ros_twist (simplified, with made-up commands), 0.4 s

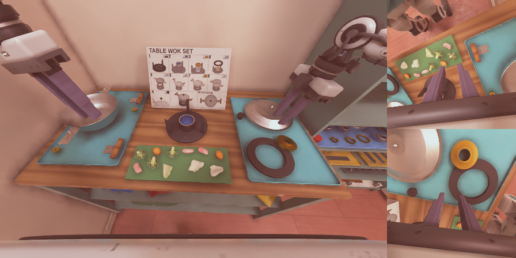R 488 -321 155, -1 16 -99, -100 -4 0, 34. L 395 273 263, -4 -20 -98, 31 93 -20, 30. Base. Head 0 50. Camera 148 1 494, 64 0 -77, 0 -100 0

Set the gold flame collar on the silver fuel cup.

right_twist: {linear: {x: 0.000, y: 0.001, z: -0.001}, angular: {x: 0.00, y: 0.00, z: 0.00}}
right_gripper: {position: 0.000}
left_twist: {linear: {x: 0.000, y: 0.000, z: 0.000}, angular: {x: 0.00, y: 0.00, z: 0.00}}
left_gripper: {position: 0.030}
cmd_vel: {linear: {x: 0.000, y: 0.000}, angular: {z: 0.000}}
head: {pan: 0.00, tilt: 0.00}
